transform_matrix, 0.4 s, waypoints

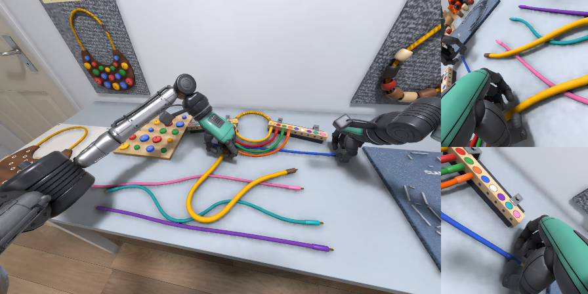R 606 -259 9, 0 0 -100, 100 0 0, 10, tips 17 29 106, 18 63 107, 6 43 74, -10 40 66, -21 39 59. L 546 89 18, 0 0 -100, 30 95 0, 10, tips 17 -29 106, 18 -65 107, 6 -43 74, -10 -40 66, -22 -39 59. Base. Head 10 27. Camera 217 16 379, 70 16 -69, 17 -98 -5
right matrix: 0.004 1.000 -0.003 0.606 1.000 -0.004 0.000 -0.259 0.000 -0.003 -1.000 0.009; gripper: 0.010; thumb: 0.017 0.029 0.106; index: 0.018 0.063 0.107; middle: 0.006 0.043 0.074; ring: -0.010 0.040 0.066; little: -0.021 0.039 0.059
left matrix: -0.953 0.302 0.002 0.546 0.302 0.953 -0.003 0.089 -0.003 -0.002 -1.000 0.018; gripper: 0.010; thumb: 0.017 -0.029 0.106; index: 0.018 -0.065 0.107; middle: 0.006 -0.043 0.074; ring: -0.010 -0.040 0.066; little: -0.022 -0.039 0.059
base: 0.000 0.000 0.000
head: 0.178 0.474

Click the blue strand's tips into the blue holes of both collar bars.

right matrix: 0.007 1.000 -0.002 0.606 1.000 -0.007 0.000 -0.259 0.000 -0.002 -1.000 -0.011; gripper: 0.008; thumb: 0.017 0.030 0.106; index: 0.017 0.063 0.108; middle: 0.007 0.043 0.075; ring: -0.010 0.040 0.067; little: -0.021 0.039 0.060
left matrix: -0.953 0.303 0.003 0.546 0.303 0.953 -0.004 0.086 -0.004 -0.003 -1.000 -0.001; gripper: 0.013; thumb: 0.017 -0.027 0.106; index: 0.018 -0.066 0.108; little: -0.021 -0.039 0.060
head: 0.179 0.475
